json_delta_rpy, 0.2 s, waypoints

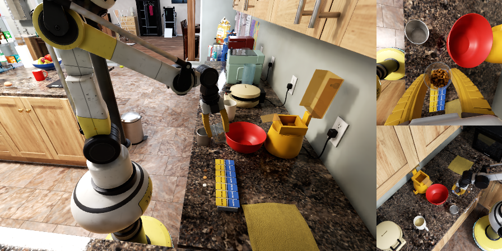R 450 176 154, 24 3 -97, 93 27 24, 55. Camera 400 -488 627, -10 83 -55, 99 11 -1

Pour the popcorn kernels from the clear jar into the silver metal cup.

{"arm": {"position": {"x": -13.3, "y": 34.5, "z": -9.7}, "rotation": {"roll": -5.4, "pitch": -1.5, "yaw": 3.0}, "grip": 0.41}}
